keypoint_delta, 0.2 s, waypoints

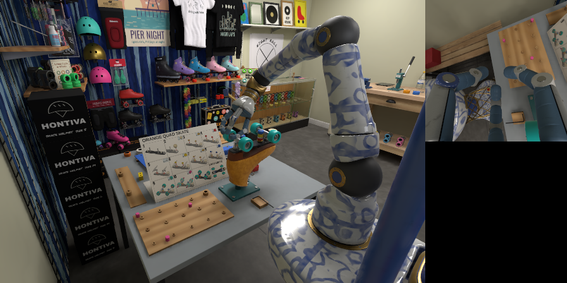R 59 300 764, -52 72 -47, 10 59 80, 27, tips 0 -22 147, 19 11 146, -19 10 147. Base. Camera 1424, 0 40 92, 100 0 0

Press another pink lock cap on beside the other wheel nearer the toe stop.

R500500500501503504500497497t500500500i500499500m500499500 B513537479
